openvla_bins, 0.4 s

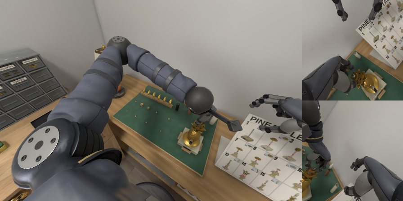R 360 51 351, -5 25 97, -8 -97 25, 59, tips 15 10 125, 24 83 125, 7 84 125, -10 40 66, -22 39 59. L 222 96 471, 0 70 71, -78 45 -44, 9, tips 9 -30 124, 22 -65 125, 7 -44 69, -10 -42 62, -21 -41 56. Base. Camera 612, 0 -71 -71

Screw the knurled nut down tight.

128 128 128 128 128 128 155 128 128 128 128 128 128 128 128 128 128 128 128 128 128 128 128 128 128 128 128 128 0 123 131 129 132 125 129 128 128 128 128 128 129 128 128 128 128 128 128
